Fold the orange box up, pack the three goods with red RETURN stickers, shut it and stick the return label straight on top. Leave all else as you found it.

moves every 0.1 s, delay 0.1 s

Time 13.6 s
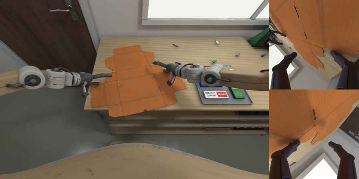C558 R534630372453557567423436501082t500451646i500550647e602559293 L450629348558567546423564502096t500555646i500442646e372558281 E500558

R498501462491493500500t500494500 L491501486497502500500t500509499
R499501461491493500500t500494500e512490495 L493501486496502500500t500510499
R500501460491494501500t500493500e512490494 L495501486496502500500
R501501460491494501500 L497502485496502500500t500510498
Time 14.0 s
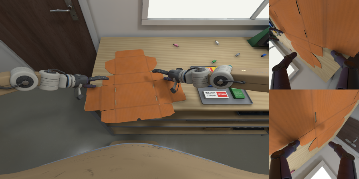C558 R532630356447564555423436501083t500451646i500550647e609555290 L447629344559569542423564502098t500557646i500442646e369556278 E500558

R502502461491493500500 L498502484496502500500
R502502464492494500500t500493500 L500502485
R502502472494495501500 L501502489497501500500
R502501480495497501500t500492500 L501503491
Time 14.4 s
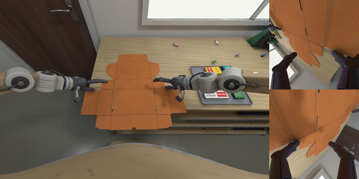C558 R532630341443570544423436501083t500450646i500550647e614551286 L446629339560570539423564502100t500559646i500442646e368555276 E500558

R502502488 L500503494
R501502494 L500503495498500499500
Rt500492499
hold
